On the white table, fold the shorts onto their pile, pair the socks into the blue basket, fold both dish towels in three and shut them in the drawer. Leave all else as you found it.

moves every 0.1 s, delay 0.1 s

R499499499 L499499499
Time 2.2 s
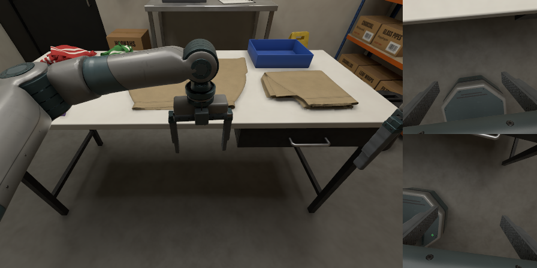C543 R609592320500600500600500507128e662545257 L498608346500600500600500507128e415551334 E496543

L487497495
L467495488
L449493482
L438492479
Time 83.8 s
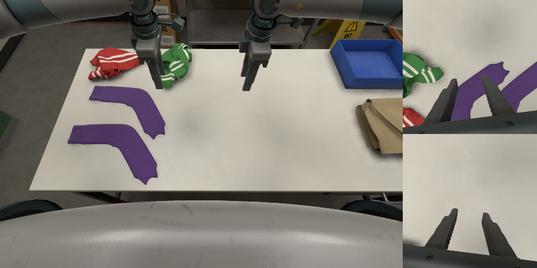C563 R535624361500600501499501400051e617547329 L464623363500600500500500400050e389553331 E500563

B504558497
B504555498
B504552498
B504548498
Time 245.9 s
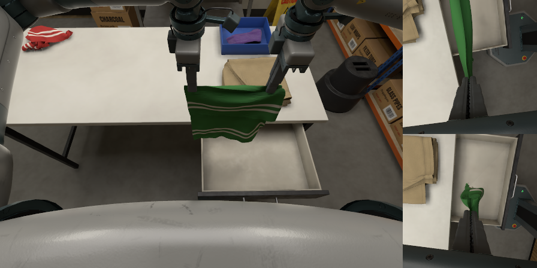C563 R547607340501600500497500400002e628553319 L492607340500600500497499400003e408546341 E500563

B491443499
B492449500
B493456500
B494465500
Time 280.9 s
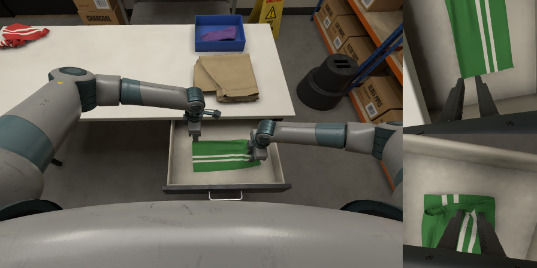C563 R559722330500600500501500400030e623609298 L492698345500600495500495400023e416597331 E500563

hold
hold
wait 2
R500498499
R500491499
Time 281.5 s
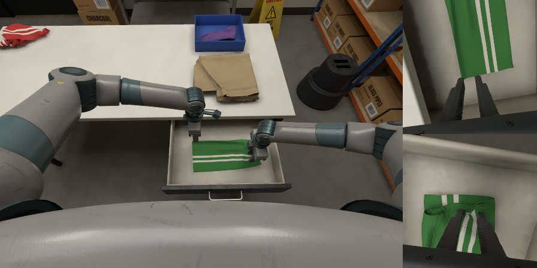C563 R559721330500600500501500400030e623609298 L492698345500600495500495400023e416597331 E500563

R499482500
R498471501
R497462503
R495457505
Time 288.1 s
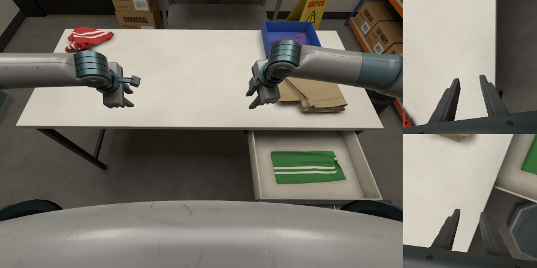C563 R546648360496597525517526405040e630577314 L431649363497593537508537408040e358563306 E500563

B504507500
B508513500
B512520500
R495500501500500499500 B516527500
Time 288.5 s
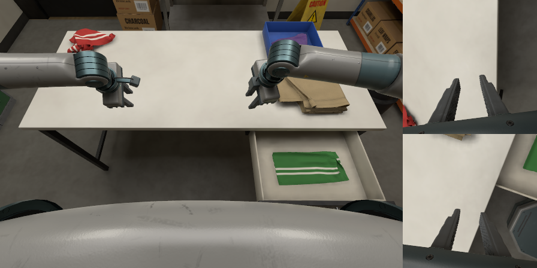C563 R544648361495597526516526405040e627577314 L429648364497593538508538408040e356563306 E500563

B519533500
B522537500
B525542500
B528546500
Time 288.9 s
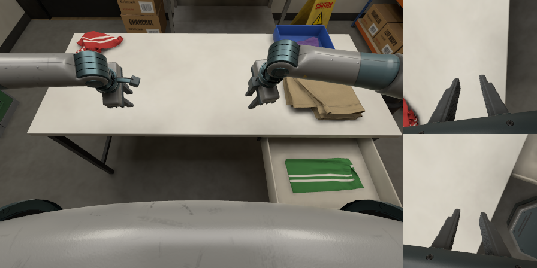C563 R545649361495597526517526405040e628577314 L430649363497593537508537408040e356563306 E500563

B530550500
B532553500
B533557501
B535559501
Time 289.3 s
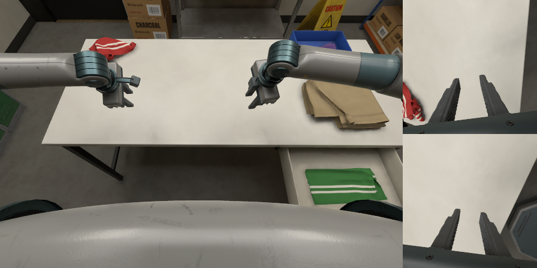C563 R545649361495597526517526405040e630577313 L430649363497593537508538408040e359563304 E500563

B536561500
B537562500
B537562500
B537561500
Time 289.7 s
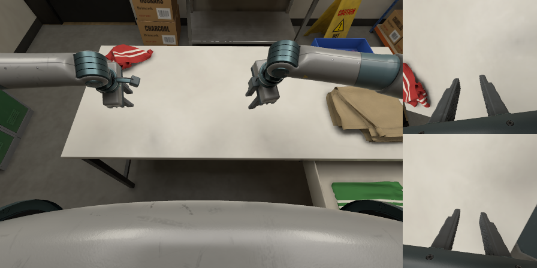C563 R545649361496597526517526405040e628577314 L430649363497593537508538408040e356563306 E500563

B536561500
B535560501
B534558501
B532555500
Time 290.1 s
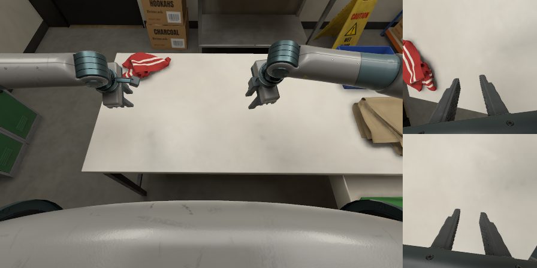C563 R545648360496597525517526405040e631577312 L430649363497593537508537408040e360563304 E500563

B531552500
B529548500
B526543500
B522538500
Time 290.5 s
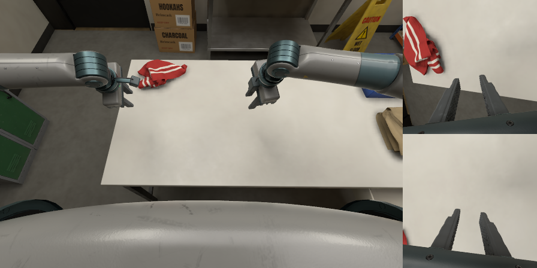C563 R545648360496597525517526405040e631577313 L430649363497593537508537408040e359563304 E500563

B520534501
B517528501
B513522500
B509516500
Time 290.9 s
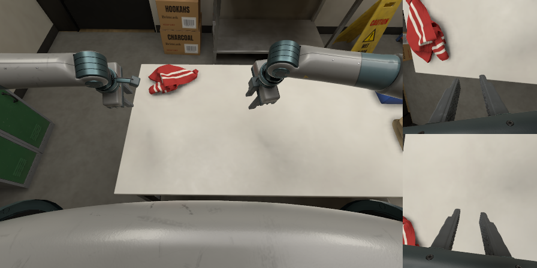C563 R546648360496597525517526405040e630577313 L430649363497593537508537408040e358563305 E500563

B506511500
hold
hold
hold
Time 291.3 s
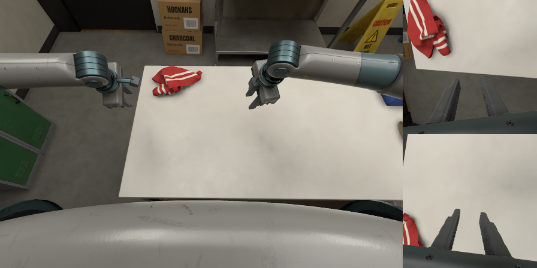C563 R546648360496597525517526405040e629577314 L430649363497593537508537408040e357562305 E500563

R501501499 L501501499
R500507500e498508501 L500508500e501508501
R499516500e499516501 L499516500e501516501
R500525499e499525501 L500525499e501525501
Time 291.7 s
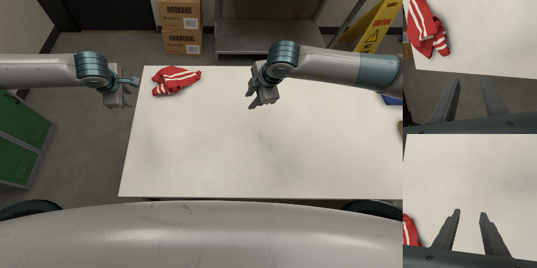C563 R545649361495597526517526405040e627577314 L430649363497593537508538408040e356563306 E500563

R500532499e499531500 L500531499e501531501
R501532499e499532500 L501532499e501532501
R501530499e499531500 L501530499e501531501
R500527499e499529501 L500527499e501528501
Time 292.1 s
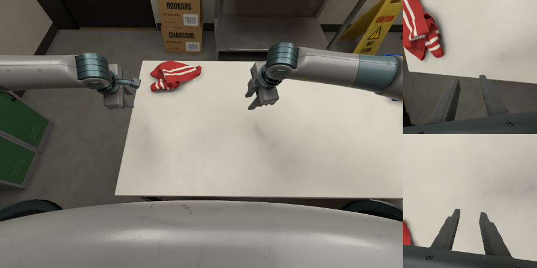C563 R545650361496597525517526405040e628576314 L430650363497593537508537408040e357562306 E500563

R500526499e499528501 L500526499e501528501
R500525499e499527501 L500524499e501527501
R500520499e499524502 L500520499e500524501
hold
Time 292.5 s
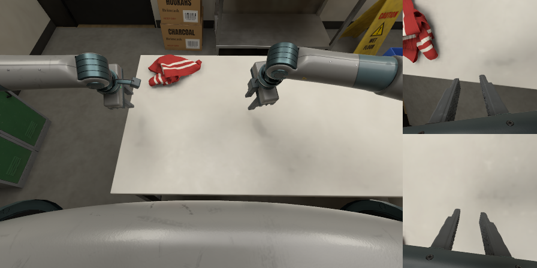C563 R545650361496597525517526405040e628577314 L430650363497593537508537408040e357562306 E500563

hold
hold
hold
R496500505500497498500
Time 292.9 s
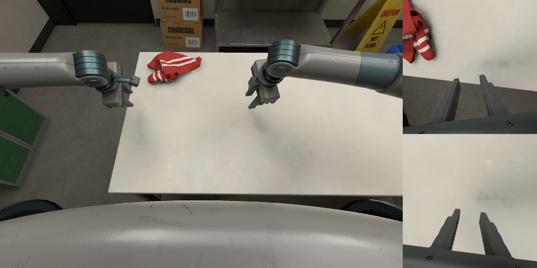C563 R545648361496597526517526405040e628577314 L430648363497593537508538408040e356562306 E500563

R492499514499493496500
R485497525499488493500
R481496532499484491497
R477495537499481489500
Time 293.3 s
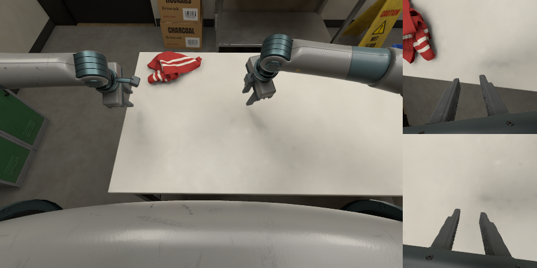C563 R543648365497597525523524406040e624576318 L430648363497593537508538408040e356562306 E500563

R476494538499481489500
R476494539499480488500
R476494539499481488500
R477494539499480488500
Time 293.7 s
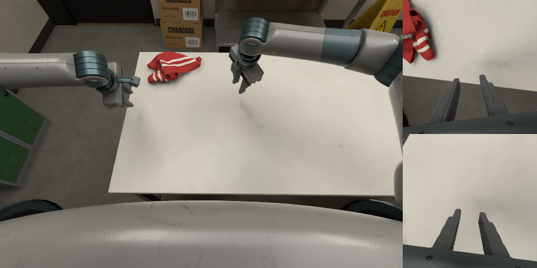C563 R534647378505597523548517414037e610572328 L430649363497593537508537408040e357562306 E500563

R477494539499480489500
R477494540499480489500 L501499499
R476495539499481489500
R476496539499481490500
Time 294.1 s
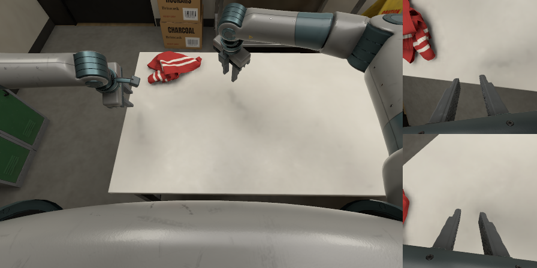C563 R527645392513597523568508427037e595568336 L430649363497593537508537408040e357562306 E500563

R476498538500480491497
R477501536502479493497
R476503535504478496500
R476506534506478498500
